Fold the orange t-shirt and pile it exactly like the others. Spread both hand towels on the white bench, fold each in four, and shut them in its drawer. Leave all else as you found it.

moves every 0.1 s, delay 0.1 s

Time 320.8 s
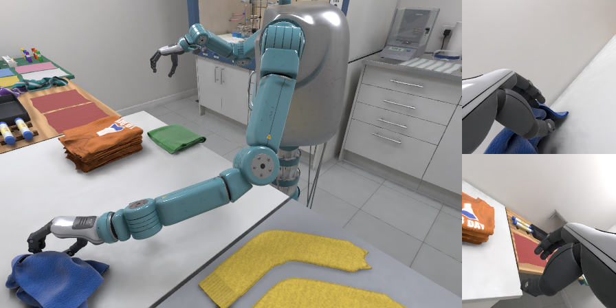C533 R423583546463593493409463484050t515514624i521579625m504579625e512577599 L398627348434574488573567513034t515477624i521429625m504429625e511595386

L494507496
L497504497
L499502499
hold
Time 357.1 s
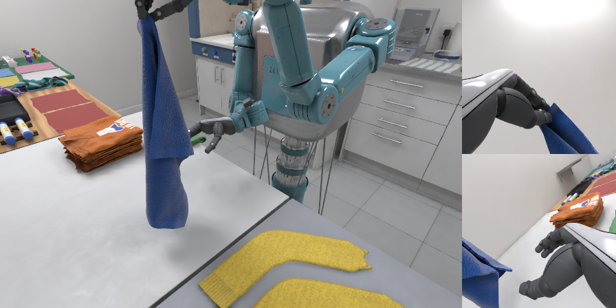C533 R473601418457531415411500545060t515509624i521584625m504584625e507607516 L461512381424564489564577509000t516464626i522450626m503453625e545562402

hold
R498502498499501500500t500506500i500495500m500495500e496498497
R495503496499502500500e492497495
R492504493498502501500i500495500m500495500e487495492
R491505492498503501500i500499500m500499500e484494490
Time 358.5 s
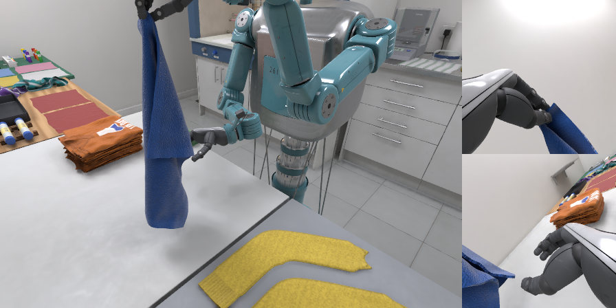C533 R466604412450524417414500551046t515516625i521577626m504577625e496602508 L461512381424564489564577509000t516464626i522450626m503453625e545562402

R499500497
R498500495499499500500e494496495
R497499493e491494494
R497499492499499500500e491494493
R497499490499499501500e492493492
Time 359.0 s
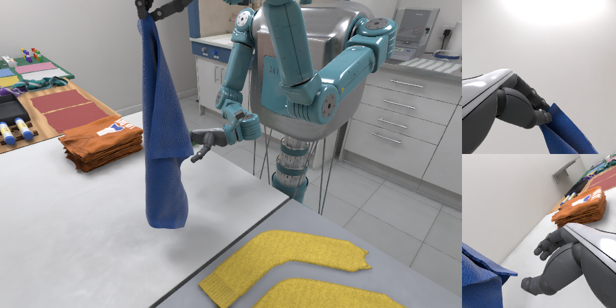C533 R465604411451523416414500550046t515516625i521577626m504577625e495601507 L461512381424564489564577509000t516464626i522450626m503453625e545562402

R496500490499498501500e492493492
R494499489e492492492
R493499489499499500500e492492491
R493499489499499500500e493492491
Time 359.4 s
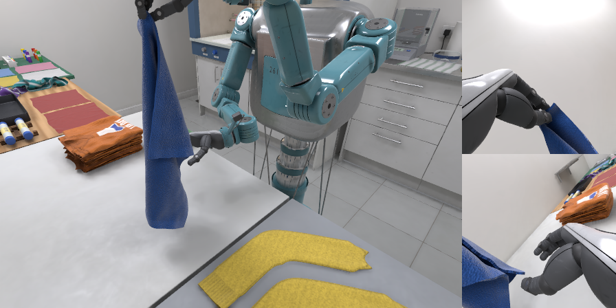C533 R463604406452522415413500549046t515516625i521577626m504577625e491598503 L461512381424564489564577509000t516464626i522450626m503453625e545562402

R493499490e494491491
R494498491e495491492
R495499493e495492492
R495499494e495493494
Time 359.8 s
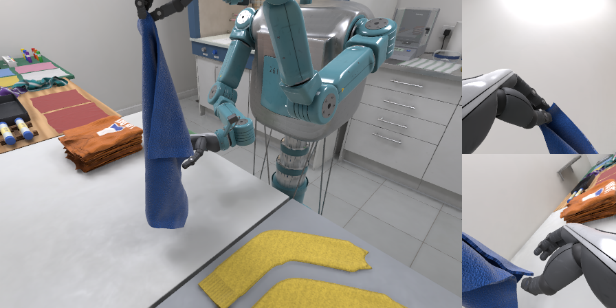C533 R460603402453521414412500548046t515516625i521577626m504577625e489594499 L461512381424564489564577509000t516464626i522450626m503453625e545562402

R496499495e495494495
hold
R499500499
hold
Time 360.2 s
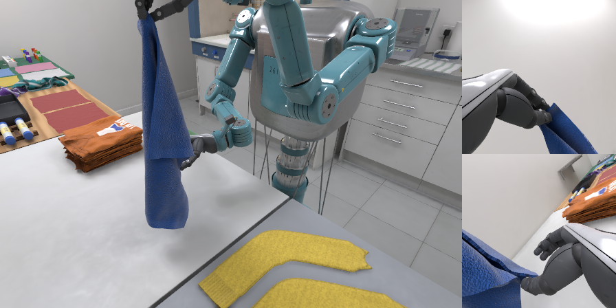C533 R458603400453521414412500548046t515516625i521577626m504577625e487592497 L461512381424564489564577509000t516464626i522450626m503453625e545562402

hold
hold
hold
hold
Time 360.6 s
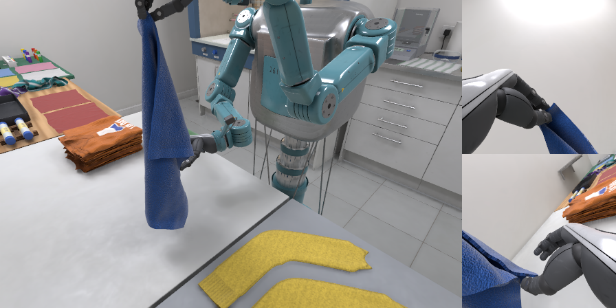C533 R458603400453521414412500548046t515516625i521577626m504577625e487592497 L461512381424564489564577509000t516464626i522450626m503453625e545562402

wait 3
R500500499t500505500i500495500m500495500
R501499498501499500500e495496498
R501499498501498500500t500505500i500495500m500495500e492494498
R500500498t500505500i500494500m500495500e493495499
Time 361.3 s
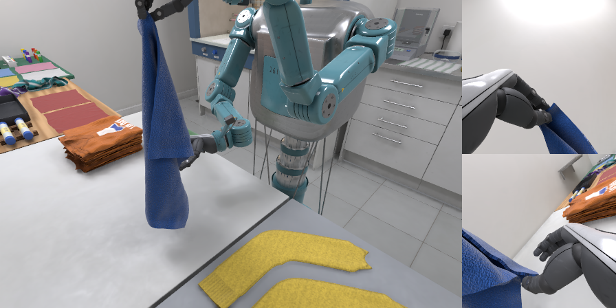C533 R458603399453521414412500548039t515519625i521574626m504574625e486591497 L461512381424564489564577509000t516464626i522450626m503453625e545562402

R500500498500499500500t500504500i500494500m500495500e498499500
R500499498501498500500t500504500i500494500m500495500e501502501
R501499499501498499500t500505500i500494500m500495500
R501499499t500505500i500494500m500495500
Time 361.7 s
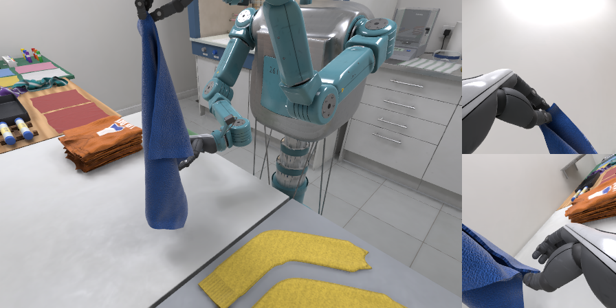C533 R459603398456522413411500545028t515524625i521567626m504568625e485590497 L461512380424564489564577509000t516464626i522450626m503453625e545562402

R501499499500499500500t500505500i500494500m500495500
R501499498500498500500t500505500i500494500m500495500 L500500500
R500499499t500505500i500494500m500495500
R500499499501498500500t500505500i500494500m500495500
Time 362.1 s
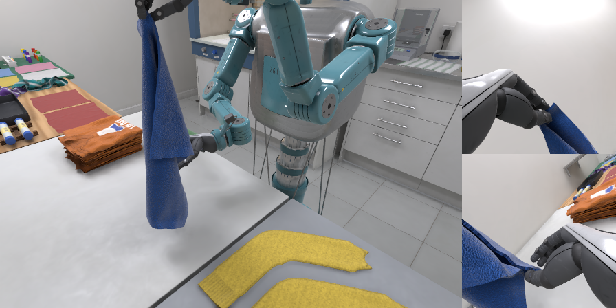C533 R459602398458523412410500543016t515530625i521560626m504562625e485591497 L461512381424564489564577509000t516464626i522450626m503453625e545562402

R501498499t500505500i500494500m500495500
R501498498t500505500i500493500m500495500
R501499499500499499500t500506500i500493499m500495500
R501499499500498499500t499506500i500494498m500494500
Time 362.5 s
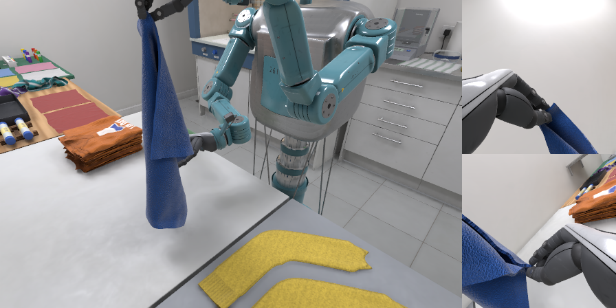C533 R459602397459524412409500542004t516535625i521553626m504556626e484590497 L461512381424564489564577509000t516464626i522450626m503453625e545562402

Rt499507499m500494499
Rt500504499m500494499
Rt500508498m500498499
Rt501512496i499494498m500497498
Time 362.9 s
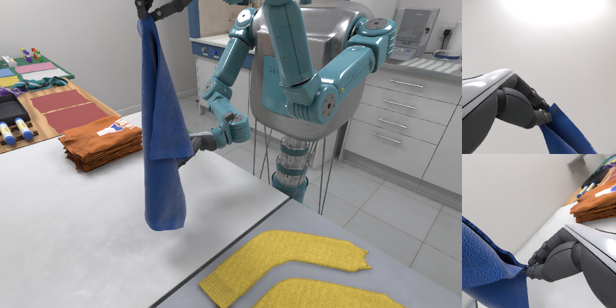C533 R460602397461524411408500540000t515536626i521551626m504552626e484590498 L461512381424564489564577509000t516464626i522450626m503453625e545562402

Rt501516495i499491497m500496497
Rt501516495
hold
hold
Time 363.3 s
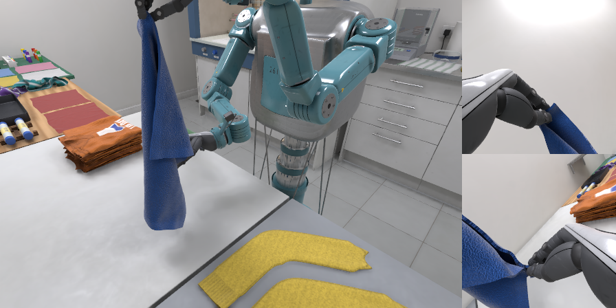C533 R460602397461524411408500540000t516538625i521550626m504551625e484590498 L461512381424564489564577509000t516464626i522450626m503453625e545562402

hold
hold
hold
hold
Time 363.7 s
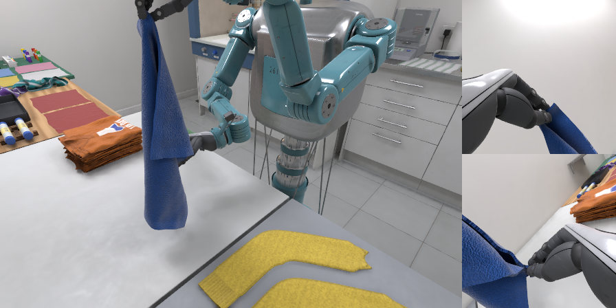C533 R460602397461524411408500540000t516538625i522550626m504551625e484590498 L461512381424564489564577509000t516464626i522450626m503453625e545562402

hold
hold
hold
hold
R494495504503498503500 L502499496501500500500
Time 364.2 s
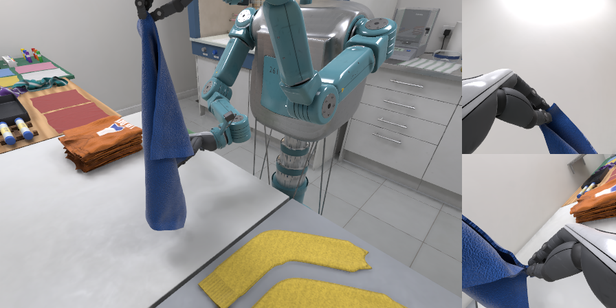C533 R460602397461524411408500540000t516538625i522550626m504551625e484590498 L461512381424564489564577509000t516464626i522450626m503453625e545562402

R489491507506497505500 L505499492
R486489509507496506500 L506499490501501499500
R486488509507496506500 L506499491502501499500
R485487509507495506500 L506499490502501499500
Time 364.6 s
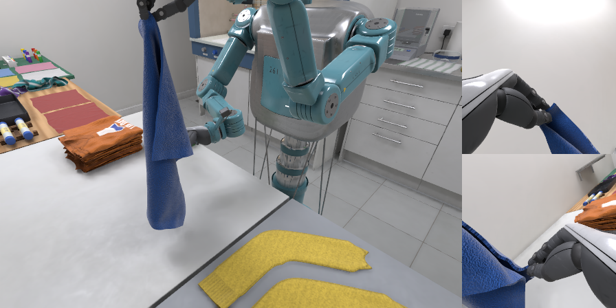C533 R455598400463529412407491536000t516538625i522550626m504551625e479590501 L463512378425565490564576510000t516464626i522450626m503453625e546561400

R485486509507495506500e477491513 L506500490502501499500
R484486509508495507500 L506500490
R484485509508495507500 L505501490502501499500
R484484510509495507500 L506502489502501499500
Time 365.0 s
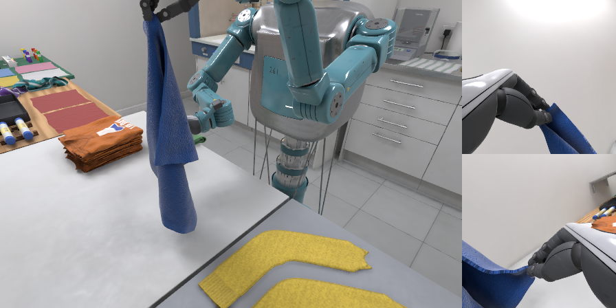C533 R449593404466535413406479527000t516538625i522550626m504551625e470586507 L466512373425566493565575511000t516464626i522450626m503453625e548560398

R483482510509495508500 L506503489502500499500
R483482509509494508500 L506504489502500499500
R482481509509494508500e478481515 L506505489502501499500
R482479510510493509500 L506506489503501499500
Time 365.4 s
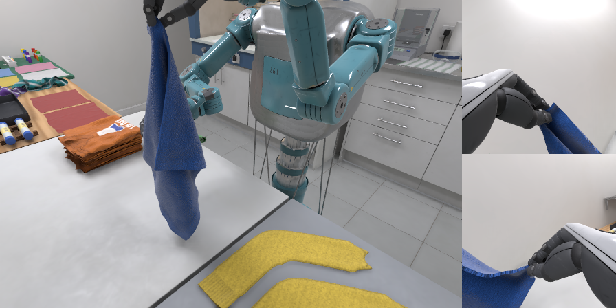C533 R442586408469543415408466516000t516538625i522550626m504550625e461581513 L468513369426567496567574513000t516464626i522450626m503453625e549559396

R482478510511493509500 L506508489503501499500
R482478509511493509500 L506510489502501498500
R481478508511493510500 L505511489502501498500
R481478508512493510500 L504512489503501499500
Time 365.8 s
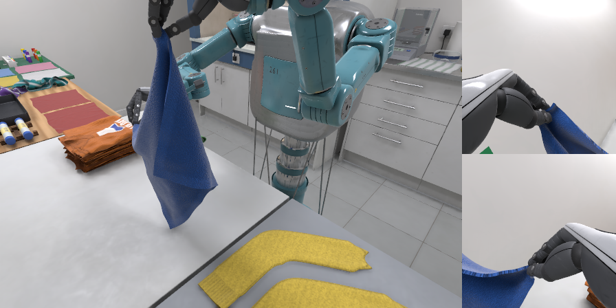C533 R435577412471552420412452501000t516538625i522550626m504550625e453572520 L470517364428569499568572514000t516464626i522450626m503453625e552559395

R482477508512493510500e484472514 L504513490503501499500
R483477507511493510500e486471513 L504515491503501499500
R484478506511493509500 L504515492503501499500
R485480506511493509500 L503516493502501499500
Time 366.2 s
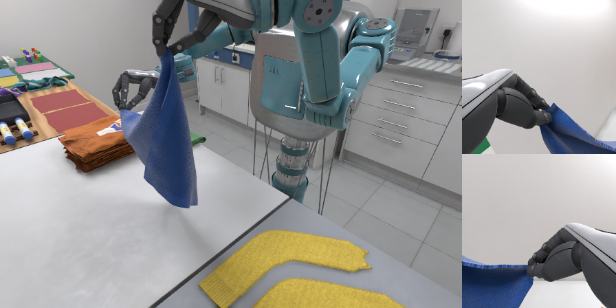C533 R427568416470561427421441483000t516538625i522550626m504550625e446561526 L472523360429570504570570516000t516464626i522450626m503453625e554561394

R485480505511494509500 L502517493502501498500
R486481504510494509500 L502517493502501498500
R487481504510494508500 L502517494503501499500
R488482503510494508500 L501517496503501499500
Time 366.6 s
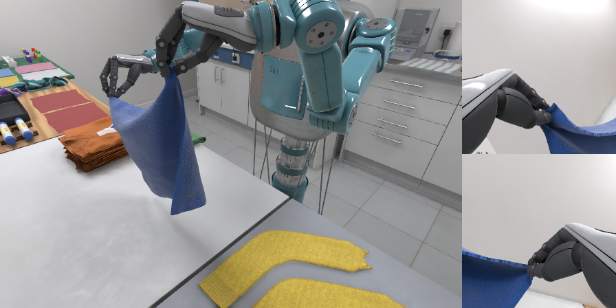C533 R421560418468568434431436466000t516539625i522550626m504550625e443552530 L473530358430571507571568518000t516464626i522450626m503453625e556564394

R489482502509494508500 L500517496502501499500
R490484502509494508500 L500517497502501499500
R491485501508495507500 L499517498502501499500
R492485501508495507500e498479502 L499516498502501499500
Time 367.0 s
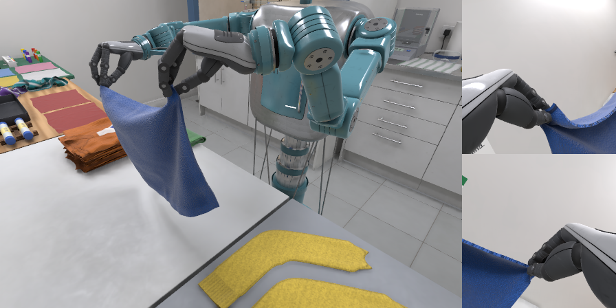C533 R416553419466573441442434452000t516539625i522550626m504550625e441544532 L473537356431572511572566519000t516464626i522450626m503453625e557567394

R493485500508495506500 L499516498
R493485500508496506500 L499516498502500499500
R494487500507496506500 L499514499
R496492500504497504500 L499509499501501499500
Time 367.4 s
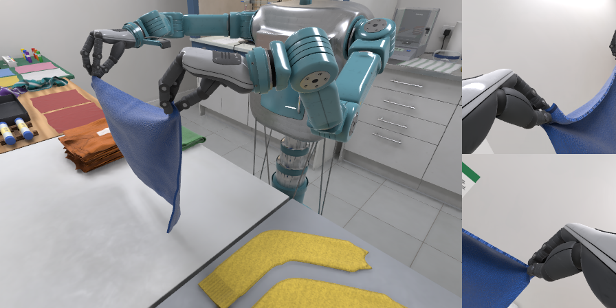C533 R413547420463576447452435441000t516539625i522550626m504550625e441536533 L473544356432573513573565520000t516464626i522450626m503453625e558570395

hold
L500500500
hold
hold
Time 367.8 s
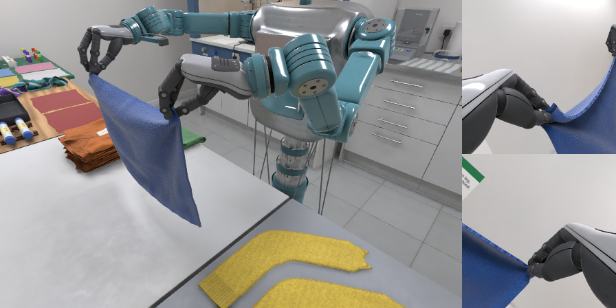C533 R412546420462577448454436439000t516539625i522550626m504550625e441533533 L473546356433573514574564520000t516464626i522450626m504453625e558570395

hold
hold
hold
hold
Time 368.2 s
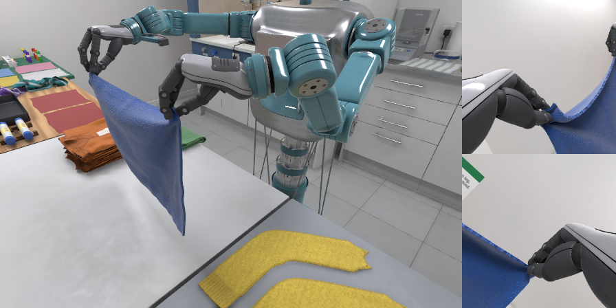C533 R412546420462576448454436439000t516539625i522550626m504550625e441534533 L473546356433573514574564520000t516464626i522450626m503453625e558570395

hold
hold
hold
hold
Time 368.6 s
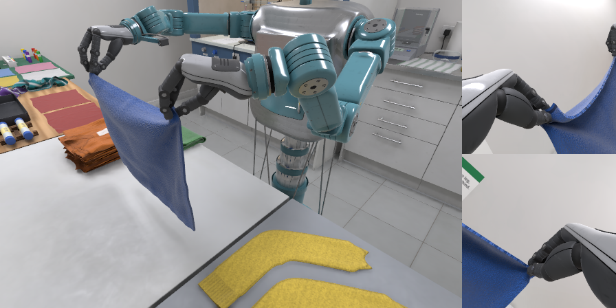C533 R412546420462576448454436439000t516539625i522550626m504550625e441534533 L473546356433573514574564520000t516464626i522450626m504453625e558570395

hold
hold
hold
hold
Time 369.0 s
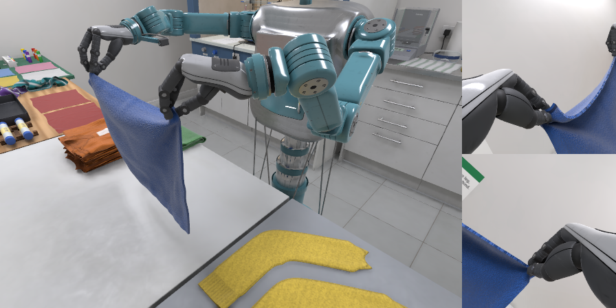C533 R412546420462576448454436439000t516539625i522550626m504550625e441534533 L473546356433573514574564520000t516464626i522450626m504453625e558570395

hold
hold
hold
hold
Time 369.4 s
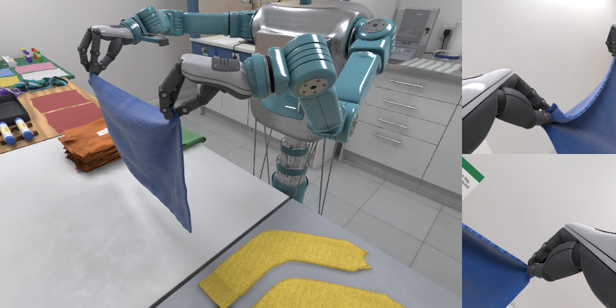C533 R412546420462576448454436439000t516539625i522550626m504550625e441534533 L473546356433573514574564520000t516464626i522450626m503453625e558570395

hold
hold
hold
hold
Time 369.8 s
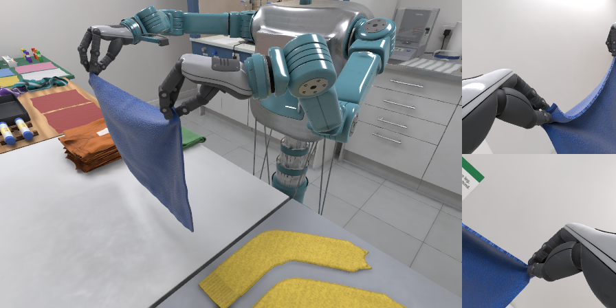C533 R412546420462576448454436439000t516539625i522550626m504550625e441534533 L473546356433573514574564520000t516464626i522450626m504453625e558570395

hold
hold
hold
hold
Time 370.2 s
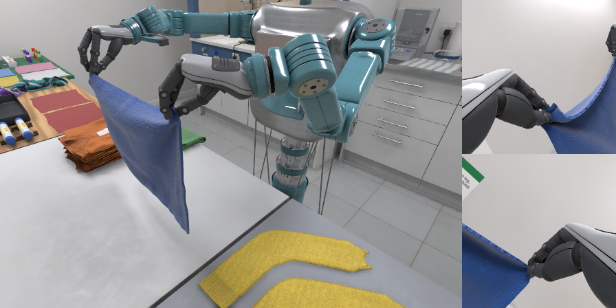C533 R412546420462576448454436439000t516539625i522550626m504550625e441534533 L473546356433573514574564520000t516464626i522450626m503453625e558570395

hold
hold
hold
hold
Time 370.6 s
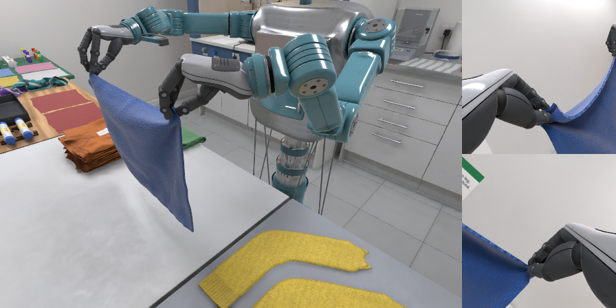C533 R412546420462576448454436439000t516539625i522550626m504550625e441534533 L473546356433573514574564520000t516464626i522450626m504453625e558570395

hold
hold
hold
hold
R500509500 L501509499501500501500
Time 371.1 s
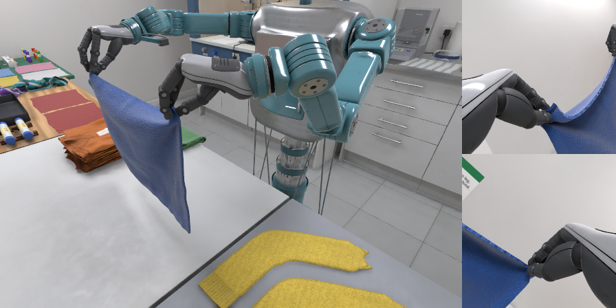C533 R412546420462576448454436439000t516539625i522550626m504550625e441534533 L473546356433573514574564520000t516464626i522450626m503453625e558570395

R500518500 L502518498502500501500
R500522500 L502523497
R500521500 L502521497502500500500
R500521501 L502520498503500501500
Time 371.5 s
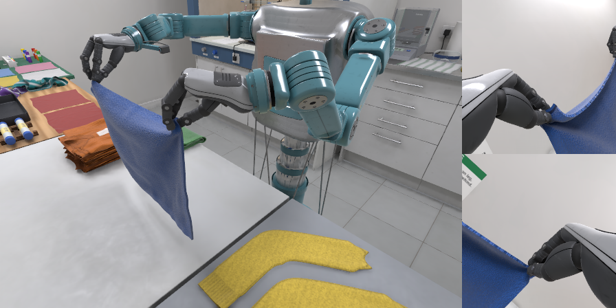C533 R412552420462576448454436439000t516539625i522550626m504550625e441537533 L473552355432572515574564521000t516464626i522450626m503453625e559574396

R500520501 L503520499
R501519502e500506502 L503520500501501500500
R504519505e500507504 L505519502e513511502
R507518508 L509518506e516515503
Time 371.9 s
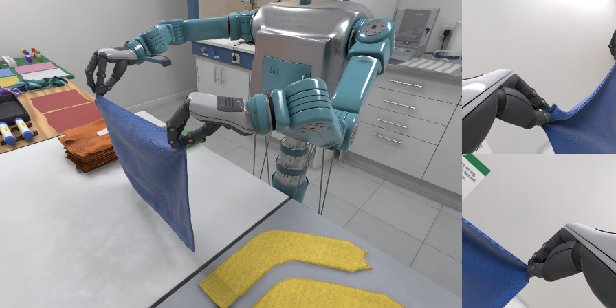C533 R412560420462576448454436439000t516539625i522550626m504550625e441542533 L474560355432571518573564523000t516464626i522450626m503453625e561578398

R510518511 L512518510e515519508
R511518513 L513518512e513519511
R512518513 L512518512
R512518512501500500500 L512518512
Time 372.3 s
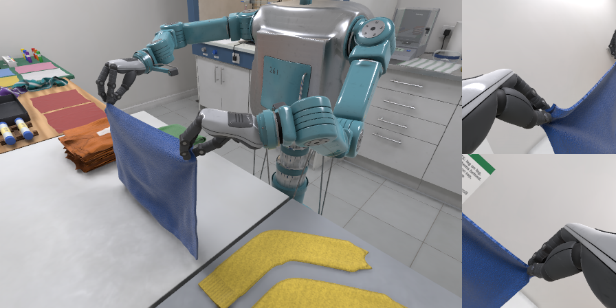C533 R416568424462576448454435439000t516539625i522550626m504550625e441546538 L479568358432571518573564523000t516464626i522450626m504453625e568585401

R512518512 L513518511501500499500
R512518512501500499500 L513518511
R512518513 L513518512
R513518513501500499500 L513518513500500499500
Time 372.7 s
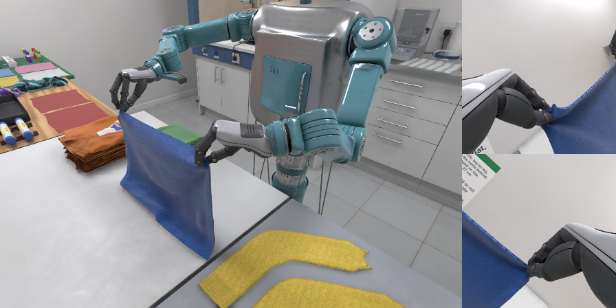C533 R421575429462577449454436438000t516539625i522550626m504550625e442550542 L484576363433572518574564523000t516464626i522450626m504453625e573592405

R514518513 L514518513
R514518513502500499500 L514518513500500498500
R514518514 L515518514
R514518515e502505510 L515518514501501499500
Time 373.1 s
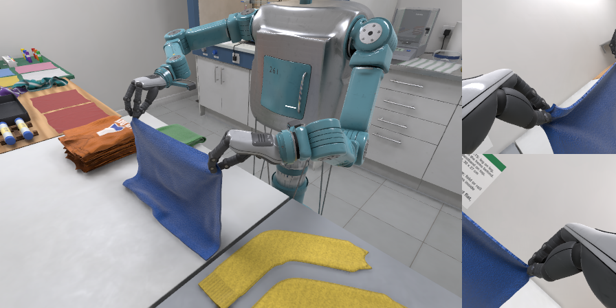C533 R427583435463578450453438437000t516539625i522550626m504550625e443554546 L490583368434573518574563523000t516464626i522450626m504453625e579598411

R516518515501500499500 L515518514501501499500
R515518515 L515518514
R515518514501500499500 L516518515500500499500e521509515
R515518515 L516518515e522508515
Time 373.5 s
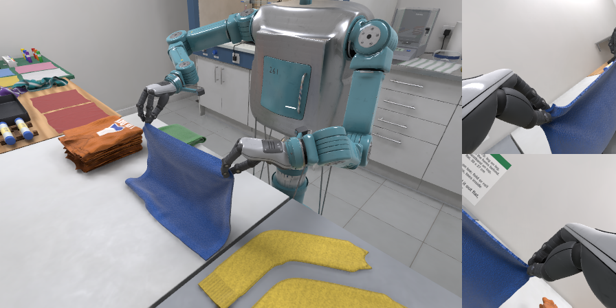C533 R434591441464579451453439437000t516539625i522550626m504550625e444557551 L496591374435573519575561523000t516464626i522450626m504453625e586604417

R516518515501500499500 L516518515501500499500e520508515
R516519515 L515518515501500499500e522507513
R515518514501500500500 L515518515e522506513
R515518514502500500500 L515518514500500498500
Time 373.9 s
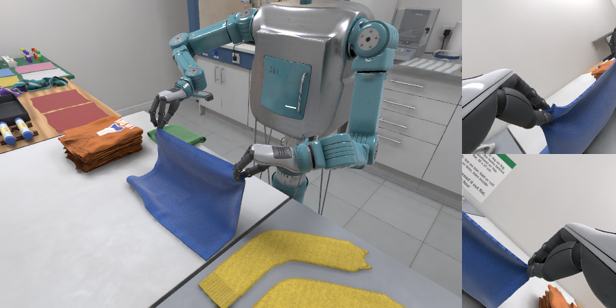C533 R440598447465580452452440436000t516539625i522550626m504550625e446560555 L503598381436574519576560524000t516464626i522450626m504453625e595607424

R515518515 L515518514
R515518514501500499500 L514518514
R514518514 L514517514501501499500
R514518513501500499500 L514517513
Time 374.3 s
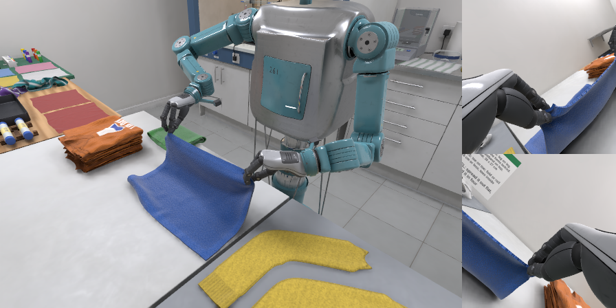C533 R447606453465581453452441435000t516539625i522550626m504550625e448564558 L509606387437575519577559524000t516464626i522450626m504453625e603609431

R514518513 L514517513
R513517513 L514517513500500499500
R513517513501500499500e504505505 L514517513e518499514
R513516513e504504504 L513516513500500499500e519498512
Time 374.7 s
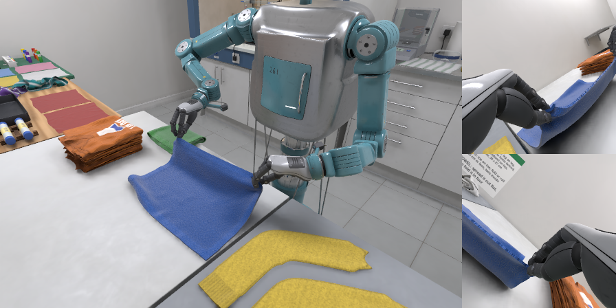C533 R453613459465582454451442435000t516539625i522550626m504550625e451568561 L515613392438576520578558524000t516464626i522450626m504453625e609610438

R513516512e504505504 L513516512501500499500e521496510
R513515513501500500500 L513515512501500499500e518497511
R513514513 L513514512e515497513
R513513513501500499500 L513513513500500499500
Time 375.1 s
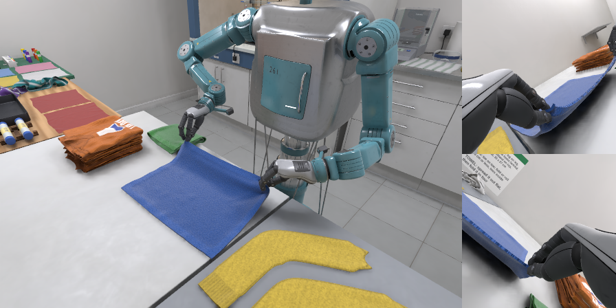C533 R458620464466582455451443434000t516539625i522550626m504550625e453570563 L521620398439576520579557525000t516464626i522450626m503453625e617609443

R513512512 L513512513
R513512512501500499500 L513511512500500499500
R513512512502500499500 L513511512501500498500
R514511513 L513511513
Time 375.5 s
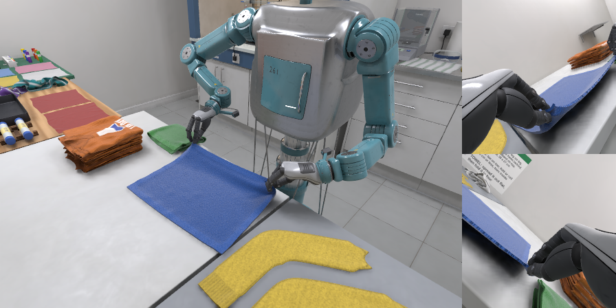C533 R464625469467583455450445433000t516539625i522550626m504550625e455572565 L526625403440577520579556525000t516464626i522450626m503453625e622607449

R514510513501500499500 L513511513e516494509
R513509513 L514510513500501499500e521491505
R512509512501500499500 L513509512e518492505
R508506507 L508505507501500499500
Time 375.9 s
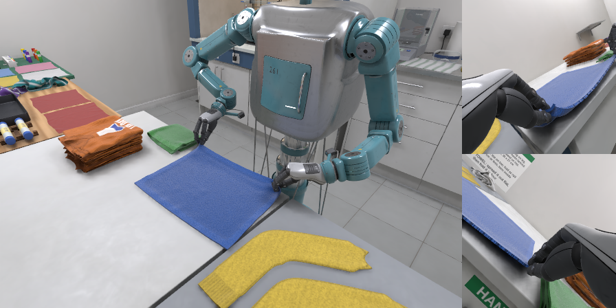C533 R470630475468584457449446432000t516539625i522550626m504550625e457575567 L532630408441578521580554525000t516464626i522450626m504453625e629605453

hold
R500500500 L500500500
hold
hold
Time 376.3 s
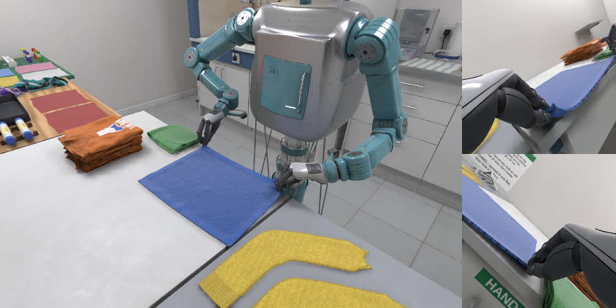C533 R472631477469585457449447432000t516539625i522550626m504550625e458575568 L534631410442578521581553525000t516464626i522450626m504453625e631604454

R500500500500500501500t500511496i499494498m500500499 L500500500499499500500t500487496i498507497m501501499
R500501501499500501500t500498499i500507501m500511501 L501500500498498501500t500500499i499494501m500488501
R500501501499500501500t499483500i500520502m500520501 L501501500497498501500t499514499i500480501m500474502
R500500501499500501500t500478500i499521500m500524501 L501501500t500519499i500474500m500473500
R501500500499500501500t500481500i499521499m500518500 L501501500498498500500t500518499i500478499
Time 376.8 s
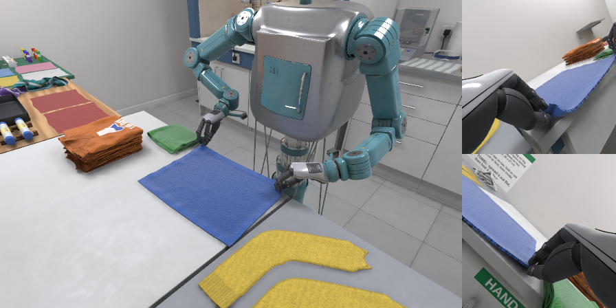C533 R472631477468584457450446433007t515536625i522556627m504559625e459576568 L534631410441578518580554526008t515466625i521445627m504442626e631604456

R501501500i500513498 L502500500498498501500t500510499
R501501501499500501500 L502500500498498501500t500503500
L501500500498498501500m500499500
R501500501499500501500 L500500500498498501500e503498502
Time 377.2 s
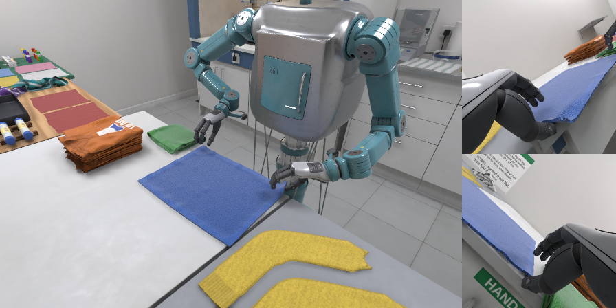C533 R472631477466583455450444433044t515517625i521576626m504577625e459576568 L535631410440578515579556526044t515483624i521424626m504424625e632603458

R501500500 L501500500498498501500e506497499
R501501500498500501500 L501501500498498500500e507496498
L501501500498498500500e506496499
R500501501 L501500500498499501500
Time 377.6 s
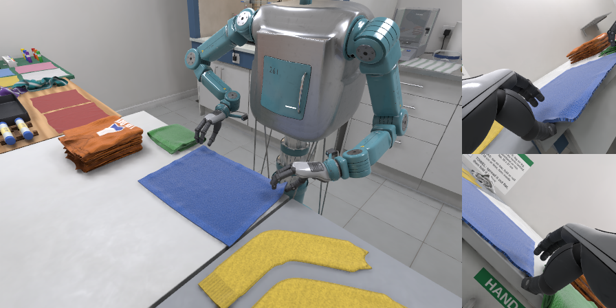C533 R472632477465582454451442434045t515517625i521577625m504577625e459577568 L535632410439578510577557527045t515483625i521423626m504423625e634602459

R501500501499500501500 L501500500498499501500
hold
hold
hold
